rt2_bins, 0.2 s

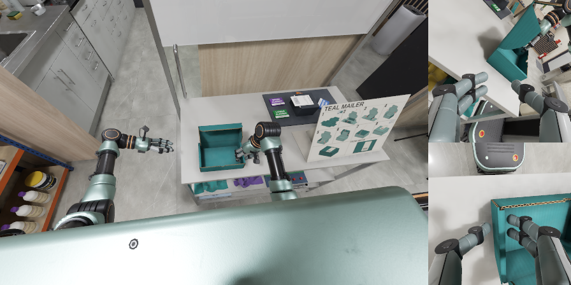R 412 -186 51, 0 24 -97, 1 97 24, 24, tips 0 -22 145, 12 19 147, -12 19 146. L 486 161 101, -4 -90 -44, -77 -25 58, 36, tips 0 27 145, 12 -26 146, -12 -26 146. Base. Head -7 60. Camera 119 -7 754, 49 -6 -87, -12 -99 0

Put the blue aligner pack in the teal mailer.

0 128 128 128 128 128 128 199 128 128 128 128 128 128 128 128 128 128 128 128 128 128 128 184 128 128 128 128 128 128 128 128 128 128 128 128 128 128
